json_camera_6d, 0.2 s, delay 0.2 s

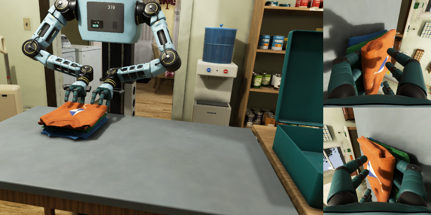R -409 -15 1100, -9 73 -68, 1 68 73, 41, tips 18 -28 131, 19 29 131, -19 30 131, -19 -28 131. L -289 -3 1087, -20 72 -67, -1 -68 -73, 41, tips 19 29 131, 19 -29 131, -19 -30 131, -19 28 131. Base. Camera 413, 6 -95 -30
{"right": {"position": [-0.409, -0.015, 1.100], "rotation": [-0.996, -0.056, 0.073, 0.015, 0.683, 0.730], "gripper": 0.041, "thumb": [0.018, -0.028, 0.131], "index": [0.019, 0.029, 0.131], "middle": [-0.019, 0.030, 0.131], "ring": [-0.019, -0.028, 0.131]}, "left": {"position": [-0.289, -0.003, 1.087], "rotation": [0.980, 0.143, -0.142, -0.007, -0.680, -0.733], "gripper": 0.041, "thumb": [0.019, 0.029, 0.131], "index": [0.019, -0.029, 0.131], "middle": [-0.019, -0.030, 0.131], "ring": [-0.019, 0.028, 0.131]}, "base": [0.000, 0.000, 0.000]}

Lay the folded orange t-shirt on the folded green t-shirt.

{"right": {"position": [-0.410, -0.016, 1.099], "rotation": [-0.996, -0.058, 0.074, 0.015, 0.679, 0.734], "gripper": 0.060, "thumb": [0.018, -0.028, 0.131], "index": [0.019, 0.047, 0.132], "middle": [-0.019, 0.044, 0.132], "ring": [-0.019, -0.028, 0.131]}, "left": {"position": [-0.289, -0.005, 1.087], "rotation": [0.980, 0.144, -0.140, -0.006, -0.678, -0.735], "gripper": 0.061, "thumb": [0.019, 0.029, 0.131], "index": [0.019, -0.048, 0.131], "middle": [-0.019, -0.044, 0.132], "ring": [-0.019, 0.028, 0.131]}, "base": [0.000, 0.000, 0.000]}
